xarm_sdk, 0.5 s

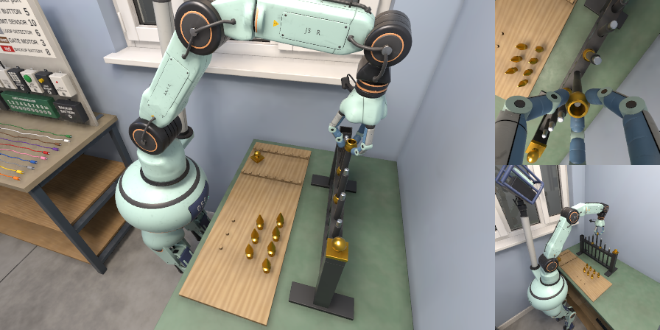R 542 14 375, -5 9 -99, 100 2 -5, 23, tips 0 -20 146, 17 9 146, -17 10 146. Base. Camera 488 -555 787, -27 70 -67, 95 32 -5
arm.set_servo_cartesian([541.7, 13.7, 374.6, -177.3, -5.5, 90.7])
arm.set_gripper_position(140)
arm.move_thumb(0.0, -19.9, 146.0)
arm.move_index(17.0, 9.3, 146.4)
arm.move_middle(-17.2, 9.9, 145.9)
base.move(0.0, 0.0, 0.0)

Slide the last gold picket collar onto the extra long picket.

arm.set_servo_cartesian([541.8, 13.8, 364.0, -177.3, -5.5, 90.7])
arm.set_gripper_position(53)
arm.move_thumb(0.0, -9.8, 141.8)
arm.move_index(3.6, 1.2, 139.2)
arm.move_middle(-4.5, 4.5, 139.9)
base.move(-0.1, -0.2, 0.0)
